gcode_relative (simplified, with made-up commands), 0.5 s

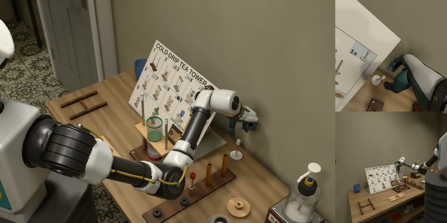R 557 -487 136, -1 0 -100, 83 -56 -1, 39, tips 15 20 125, 24 74 125, 6 74 125, -10 40 66, -21 39 60. Base. Camera -484 -607 1148, 69 26 -67, 35 -94 0

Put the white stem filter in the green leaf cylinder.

G91 G1 X-0.3 Y0.0 Z-11.5 A0.0 B0.0 C0.0 S39.4
